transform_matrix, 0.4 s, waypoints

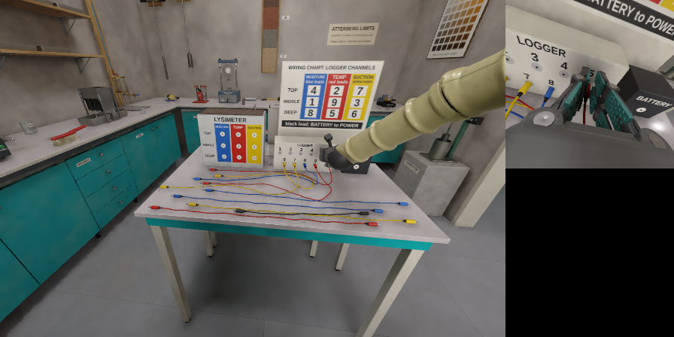R 974 -234 969, 94 -3 -34, -3 -100 1, 12. Base. Camera 141 9 1319, 88 9 -47, 10 -99 0
matrix: 0.341 -0.030 0.939 0.974 -0.001 -0.999 -0.032 -0.234 0.940 0.010 -0.341 0.969; gripper: 0.012
base: 0.000 0.000 0.000

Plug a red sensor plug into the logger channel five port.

matrix: 0.336 -0.030 0.941 0.980 -0.003 -1.000 -0.031 -0.234 0.942 0.008 -0.336 0.970; gripper: 0.000
